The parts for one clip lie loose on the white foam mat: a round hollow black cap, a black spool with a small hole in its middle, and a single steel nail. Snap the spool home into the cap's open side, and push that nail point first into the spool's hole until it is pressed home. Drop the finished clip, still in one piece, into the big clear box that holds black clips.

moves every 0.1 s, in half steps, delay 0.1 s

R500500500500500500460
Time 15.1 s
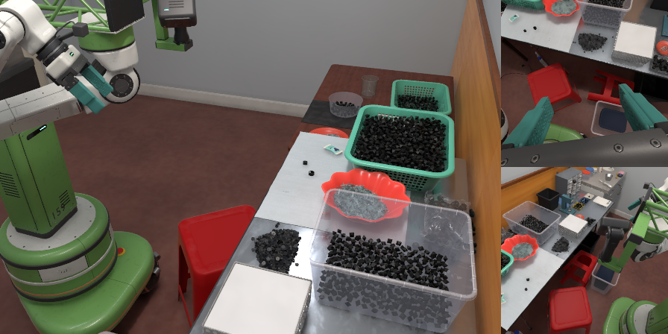C534 R415614490560580500509493401094e329633491

R511508487500500500460
R529520468500500500460
R551538448
R572552434500500500460
R586562431500500500464
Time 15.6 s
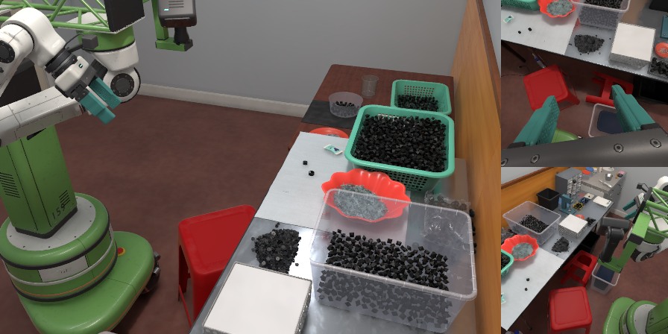C534 R428623479560580500509493401063e336637484

R596566438
R603568453
R607568469
R612568488
R612566506
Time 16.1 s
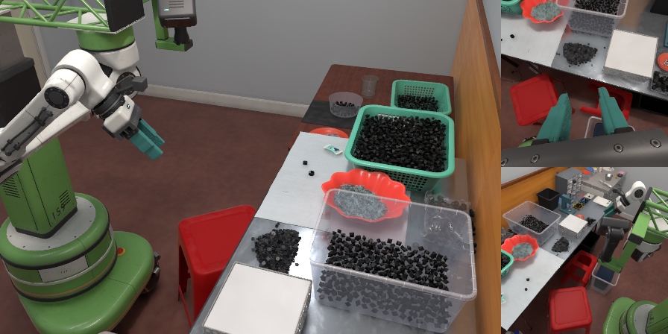C534 R456642470560580500509494401040e353645470

R612564524
R609562540
R606558554
R601554565500500496500
R598552575501500494500
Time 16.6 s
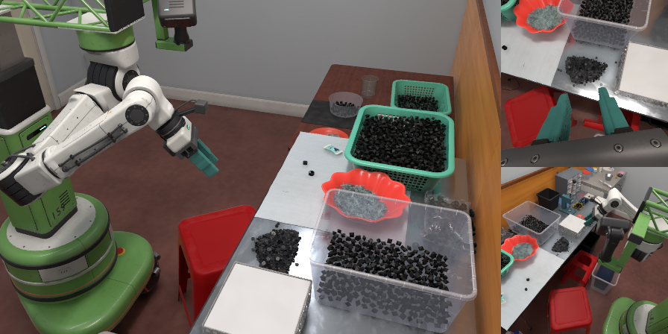C534 R483657483561579500509494401040e376648460

R593550581501500494500
R591546588503500494500
R586544592503500494500
R582544598503500494500
R578542599503500494500
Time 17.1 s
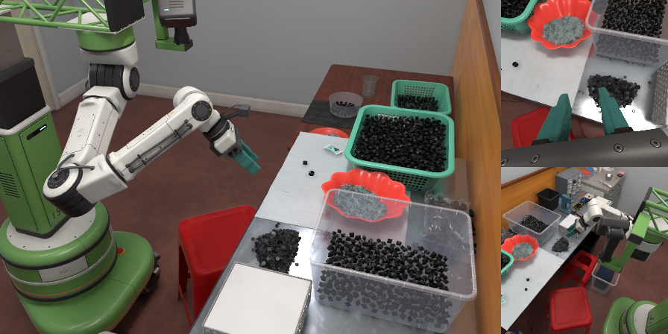C534 R504669504564577502509495401040e405653456

R575542601503500494500
R573542603503500492500
R569542605503500492500
R567542606503500492500
R565542608503500494500
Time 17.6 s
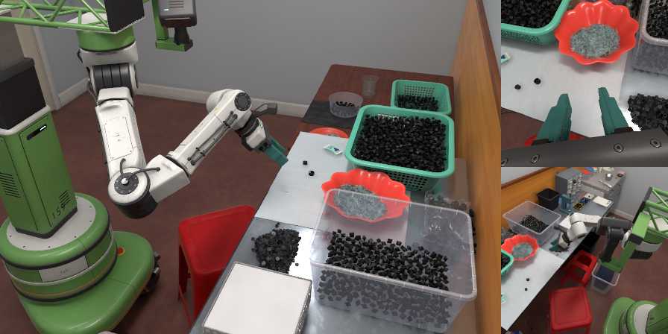C534 R525681534569573504509497400040e436661465

R563544608503500494500
R561546610503500492500
R559548610503500492500
R555552607503498492500
R551558605503498492500
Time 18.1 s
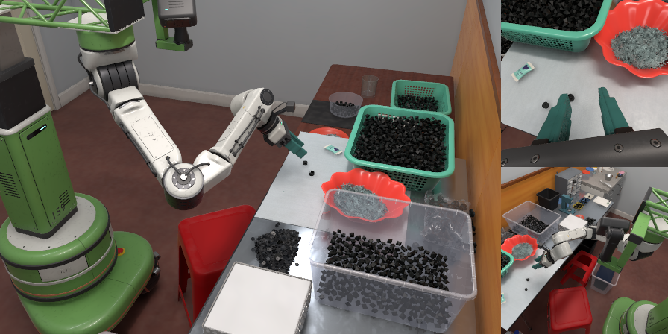C534 R539693560572569505509498400040e459670484

R544564592503500492500
R535568577503500492500
R524562550503500494500e510528541
R512552527502500496500e511502515
R505534508e512484499
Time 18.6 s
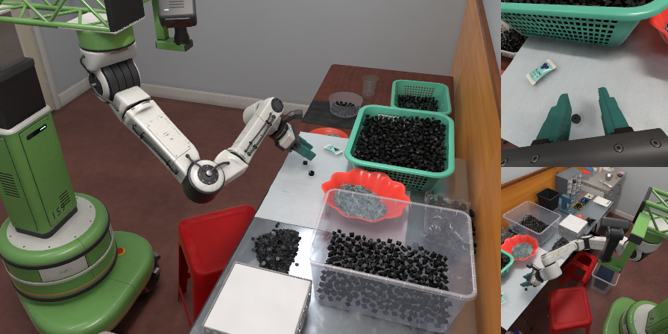C534 R547709577576565507509500400040e466677498

Re508486495
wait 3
R500500500
R500500500500500500488
R497502506e506492501
R493506511e516482501
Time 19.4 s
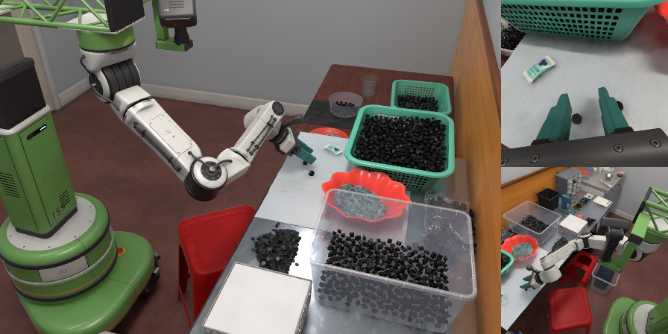C534 R548711578576565507509500400040e468675498

R490514517e526468502
R488522521e536458507
R490522517e533458509
R495518510e524470506
R498510502e512484503
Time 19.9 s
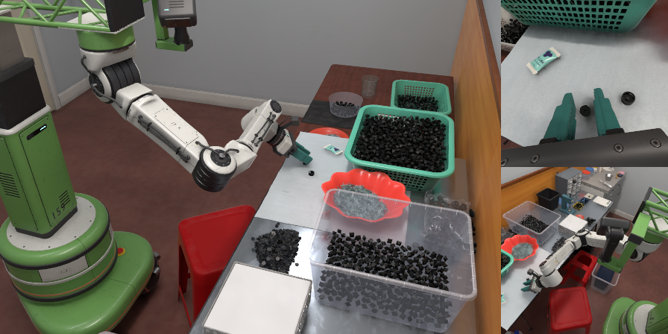C534 R545716582576564507509500400028e475666499

Re504494500
R500500500
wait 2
R498500500500500500483
hold
R500500500
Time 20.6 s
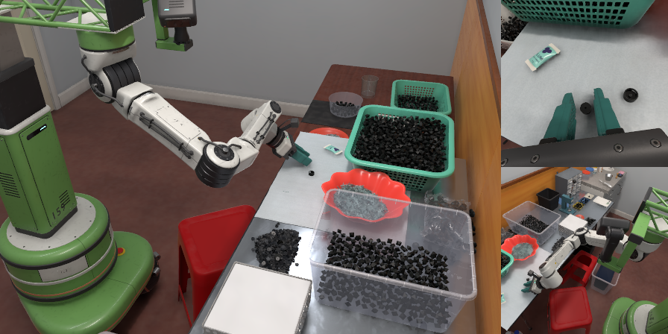C534 R545717582576565507509500400028e476665499

hold
hold
hold
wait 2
R500496498500500500494
R505482484499500506500
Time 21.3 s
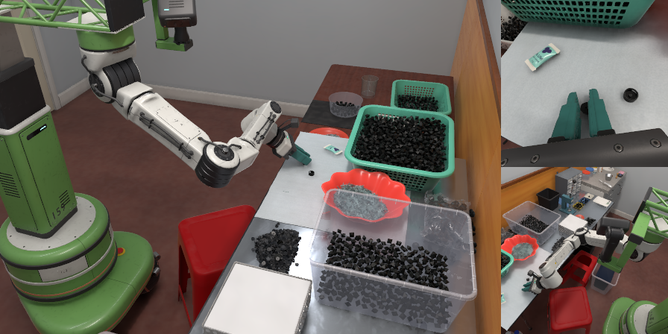C534 R545717582576565507509500400016e476665499

R513472465499500514500
R524476438498500528500
R529488422497500534500
R524498436497500530500
R513504461498500520500
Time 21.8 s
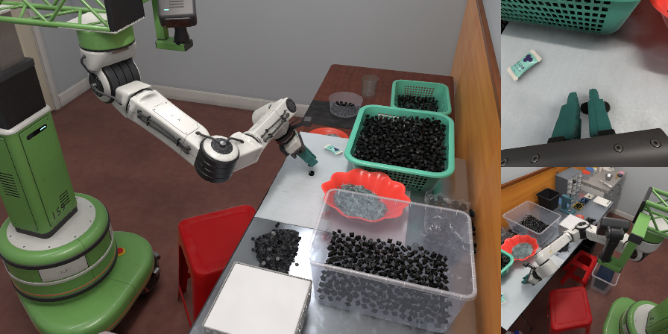C534 R551713568560580505509500400016e476654492

R505504484
hold
R500500500
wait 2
R498502502
R494504501
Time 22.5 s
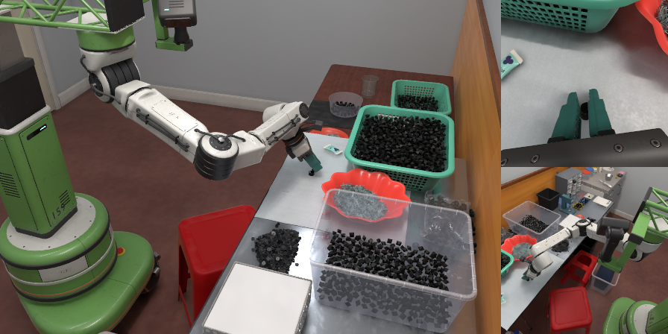C534 R551714566557582505509500400016e476654492

R490504503
R488504503
R492504503
R496506502
R502506500
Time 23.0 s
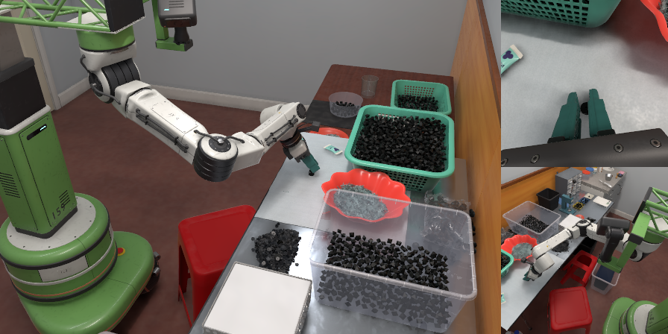C534 R549715566557582505509500400016e475655492

R504504500
R504502500
R502502500500500500511
R502504500
hold
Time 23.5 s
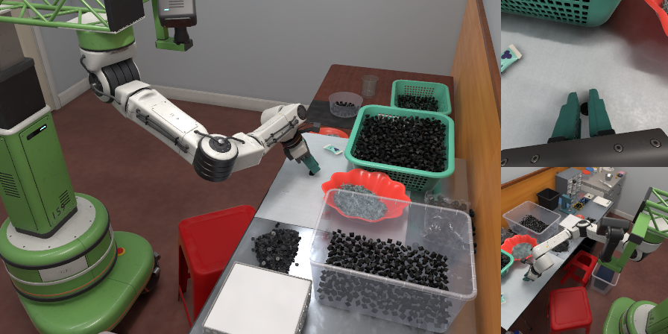C534 R550716566557582505509500400016e476655492

hold
hold
hold
hold
hold
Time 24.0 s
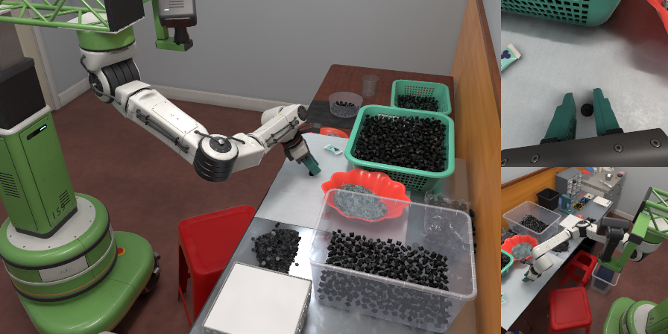C534 R550716566557582505509500400027e476655492

hold
hold
hold
hold
R498490500499498512500
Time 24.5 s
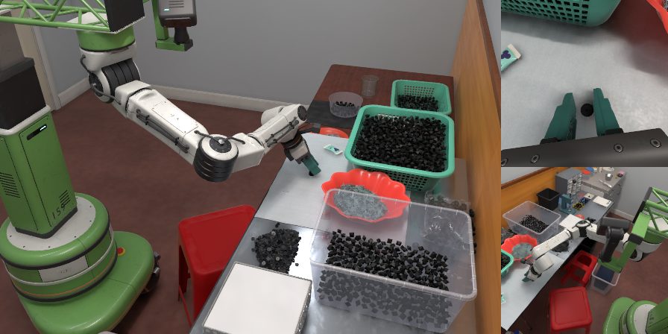C534 R550716566557582505509500400027e476655492

R494482499496496526479
R490486499494492544500
R488496497493490556500
R488502499493490558500
R488506501493492552500
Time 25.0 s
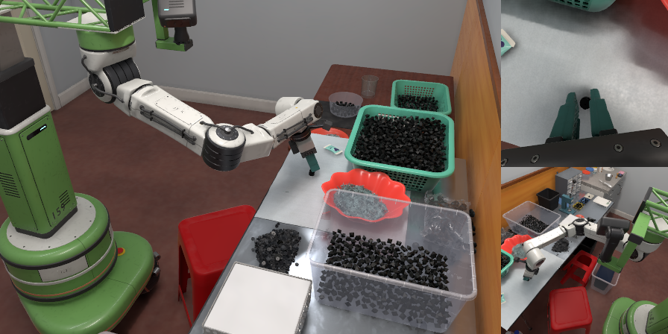C534 R548714566521598503516499401006e484648500

R492508501495494538500
R496506500496496526500
R496504500497498514500
hold
hold
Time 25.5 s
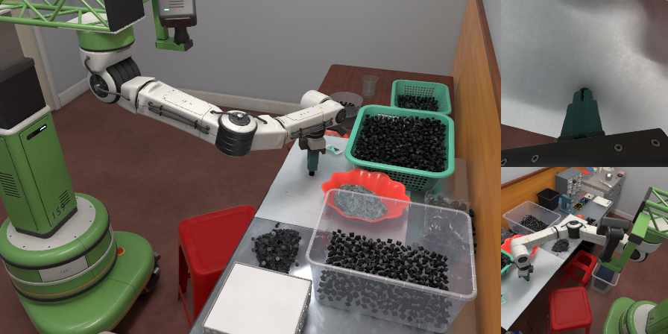C534 R546716566500600500519500402002e488647509

hold
R500502500
R500506500
R500508500
R500510500
R500512500
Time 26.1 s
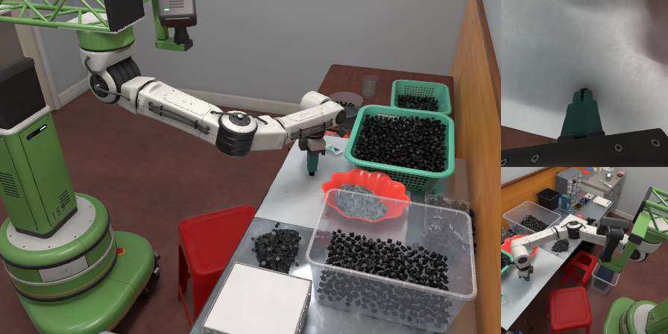C534 R546717566500600500519500402002e488648509

R500516498
R500520498
R500526498
R500530498
R500500500500500500500
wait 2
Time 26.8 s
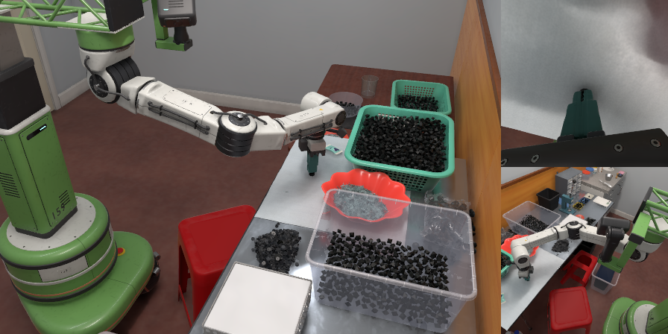C534 R547717566500600500520500402002e488648509

hold
hold
hold
hold
R500504498
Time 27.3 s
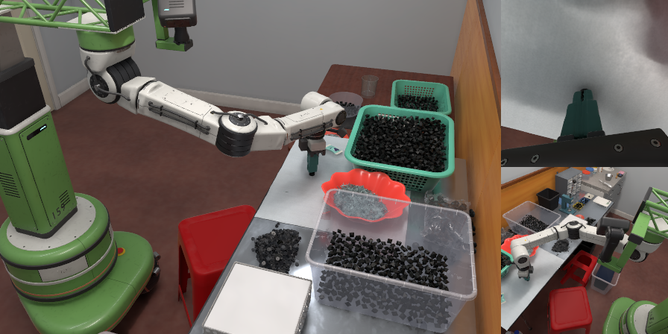C534 R547717566500600500519500402002e488648509

R500508498
R500512498
R500516500
R500520500
R500524498
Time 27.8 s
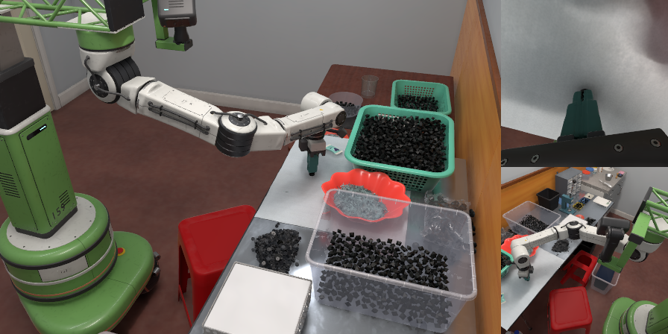C534 R547717566500600500519500402002e488648509

R500528498
R500532498
R498536498
R498540498
R500502500
hold
R500502500
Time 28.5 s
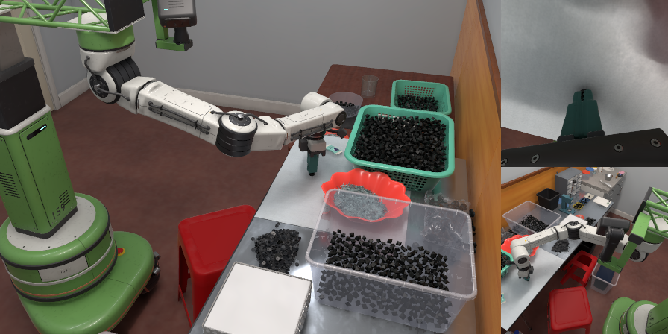C534 R547717566500600500519500402002e488648509

hold
hold
hold
R494488495500502496528
R491476489499506488500
R485470483498512474500
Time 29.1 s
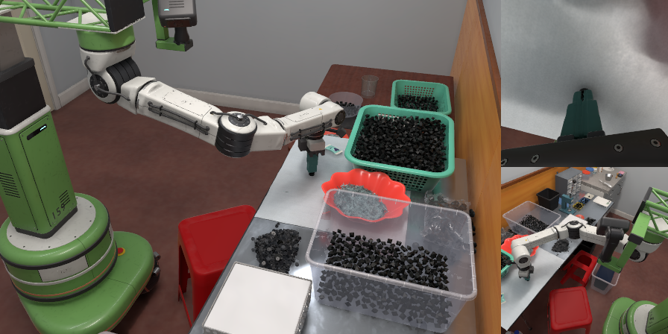C534 R546714565507600500516499401002e487647506

R478478476497516462500
R471486467500520456500
R465490463500520456500
R461494460500520456500
R458498458498520456500
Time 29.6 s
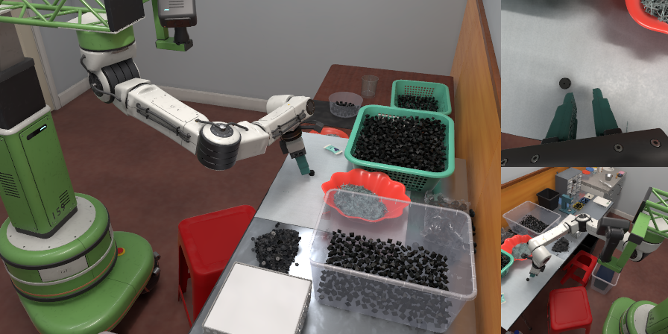C534 R537711556545589495497495400030e475646487

R452502454498520456500e440528447
R450504451500520456500
R454506454500520460500
R459510462499516464500e454528474
R470516475498512474500e501478490
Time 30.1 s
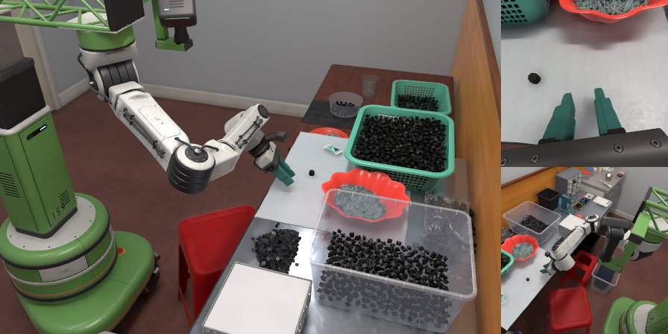C534 R526713545570569485481499402030e460654475

R481516482499508486500e543428508
R493508489499504494500e545436516
hold
hold
hold
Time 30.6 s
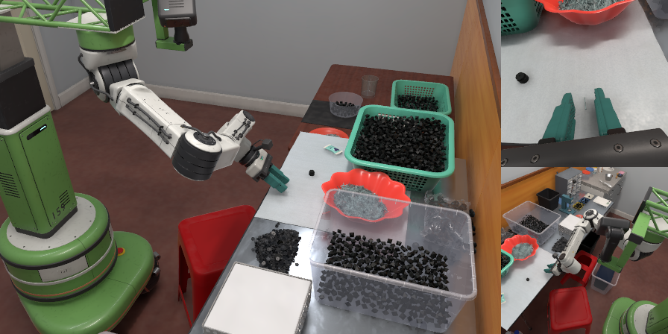C534 R523715542575564482477500403030e466644477

R500500500500500500485
R500504500e506496505
R500510500500502500500e515490511
R500512500e517488514
R500510500500502500500e515490511
R500508502e511494509
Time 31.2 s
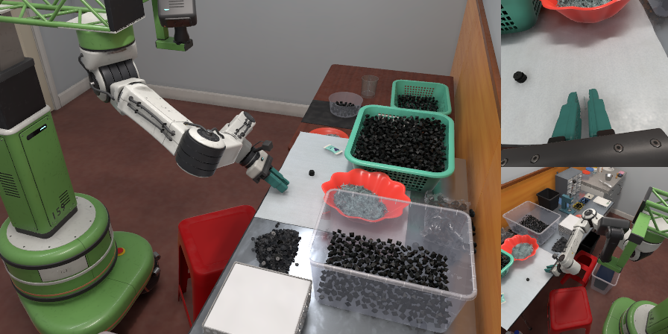C534 R524717542575564481476500403015e469641479

R500508500e511492509
R500508500e511490509
R500508500e511490509
R498498500e496504498
hold
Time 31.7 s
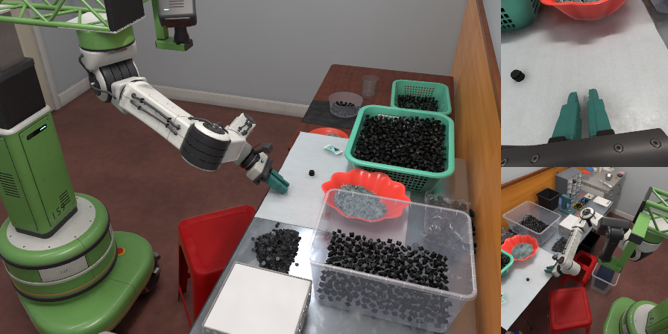C534 R524718542575564481476500403015e471640481

hold
hold
R500500500
hold
hold
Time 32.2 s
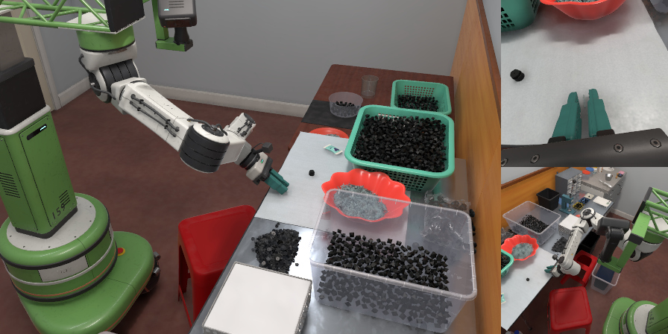C534 R523718542574564481476500403015e471641480

hold
R500500500500500500495
R502500500
hold
R500500500500500500497
hold
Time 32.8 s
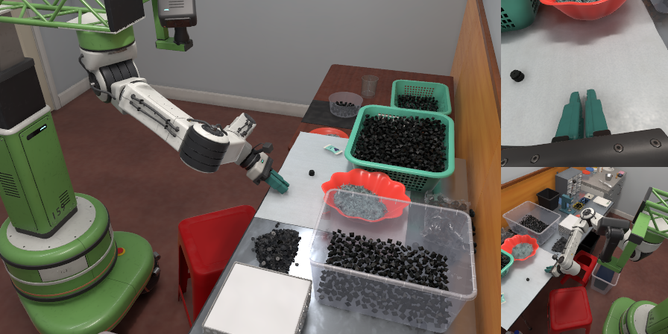C534 R524718542575564481476500403006e471641480

R500500500500500500497
hold
hold
hold
hold
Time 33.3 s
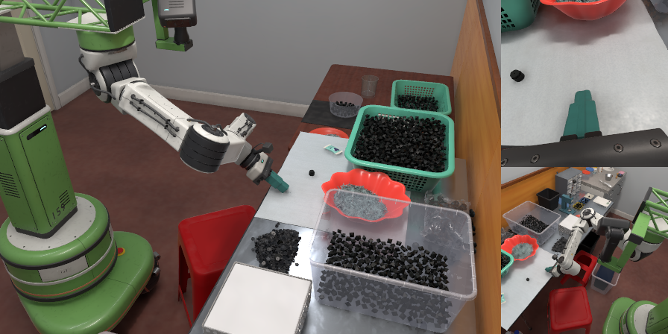C534 R524718542575564481476500403000e471641480

hold
hold
R500498500500500500516
R500496500
R500494500
hold
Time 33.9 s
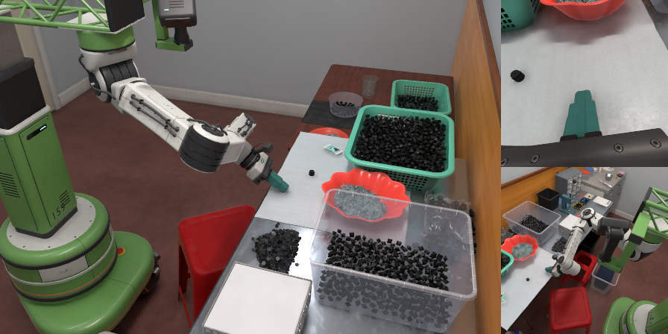C534 R524718542575564481476500403005e471640480

hold
hold
hold
hold
hold
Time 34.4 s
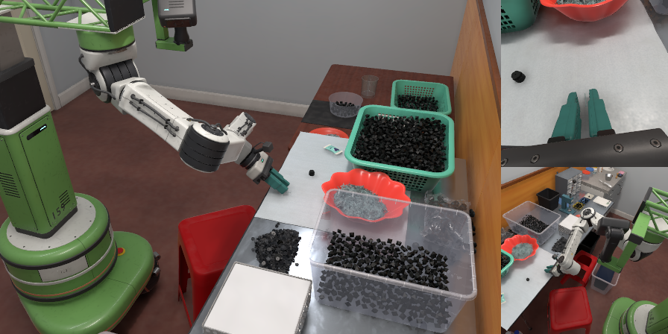C534 R524717542575564481476500403016e471640480

hold
hold
hold
hold
hold
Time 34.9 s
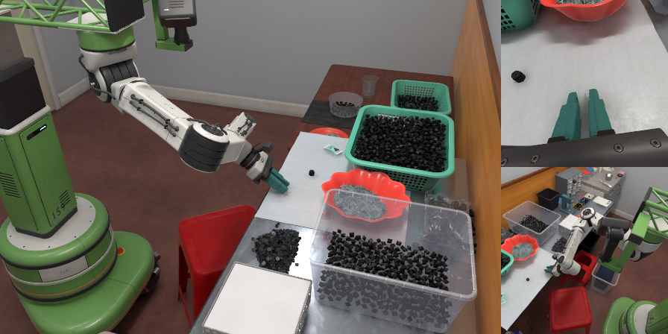C534 R524717542575564481476500403016e471640480

R502500500500502500500
R506500499500504500500
R506502497
R504504496500502500500
R500504498
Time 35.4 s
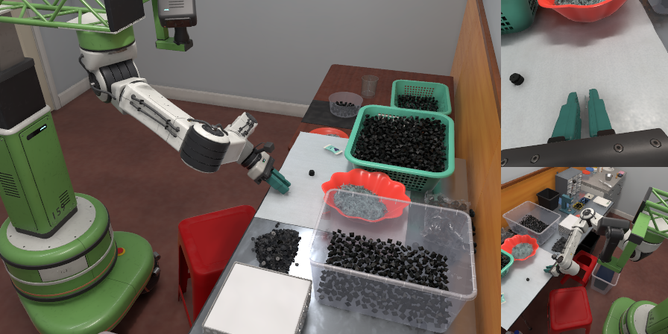C534 R525718542574564480474500404016e471641480

R500504502
R498504502
R500500500
hold
hold
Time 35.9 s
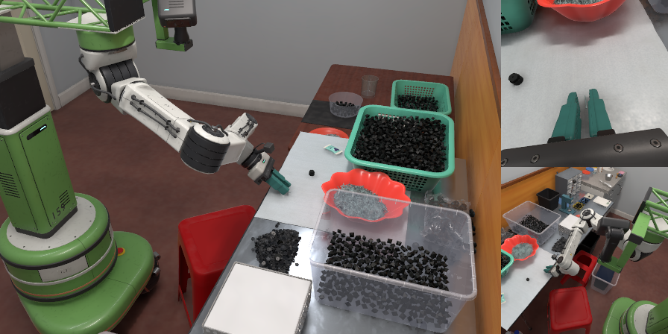C534 R525718542574564480474500404016e471641481

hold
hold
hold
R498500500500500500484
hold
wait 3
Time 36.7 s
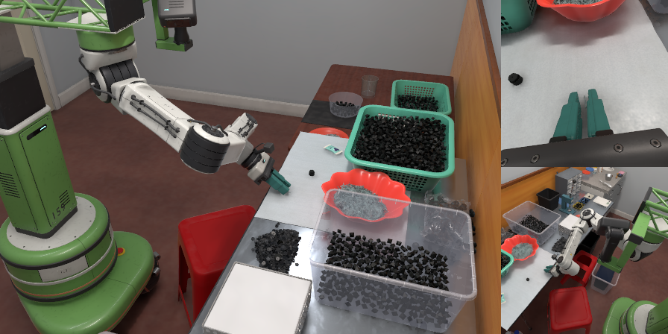C534 R525718542574564480474500404003e471641480

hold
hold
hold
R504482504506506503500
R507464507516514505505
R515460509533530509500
